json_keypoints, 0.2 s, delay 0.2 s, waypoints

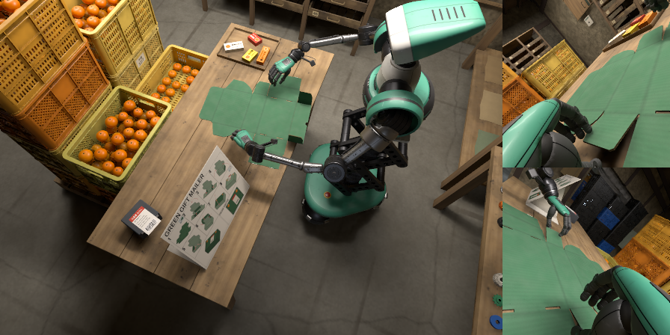R 515 -164 70, 24 29 -92, 58 72 38, 36, tips 15 21 125, 21 72 125, 4 73 125, -12 73 122, -28 75 109. L 613 204 25, 26 -26 -93, -65 66 -37, 36, tips 15 -21 125, 21 -73 125, 4 -72 126, -13 -73 122, -28 -75 109. Base. Camera 380 1030 1409, 10 -45 -89, -97 -24 1
{"right": {"points": [485.5, -199.6, 181.3, 498.4, -184.4, 59.7, 530.9, -144.1, 81.0], "thumb": [14.7, 21.3, 124.5], "index": [21.1, 72.0, 125.0], "middle": [3.7, 72.6, 124.9], "ring": [-12.2, 73.3, 121.5], "little": [-27.5, 74.9, 109.5]}, "left": {"points": [581.8, 235.9, 136.7, 594.8, 223.2, 14.8, 631.4, 185.7, 35.6], "thumb": [14.7, -21.1, 124.6], "index": [20.8, -72.5, 125.2], "middle": [4.5, -72.4, 125.6], "ring": [-12.7, -72.7, 121.9], "little": [-27.5, -74.8, 109.4]}, "base": [0.0, 0.0, 0.000]}

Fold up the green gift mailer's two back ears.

{"right": {"points": [527.3, -214.5, 178.5, 540.9, -201.1, 56.8, 576.0, -163.0, 77.7], "thumb": [14.6, 20.8, 124.5], "index": [21.1, 71.6, 124.9], "middle": [3.6, 72.9, 125.4], "ring": [-12.2, 72.9, 121.5], "little": [-27.5, 74.2, 109.5]}, "left": {"points": [582.0, 235.5, 135.7, 595.4, 223.0, 13.9, 631.3, 185.7, 34.4], "thumb": [15.4, -20.8, 124.6], "index": [20.8, -71.6, 125.2], "middle": [4.0, -72.0, 125.6], "little": [-27.4, -74.1, 109.4]}}
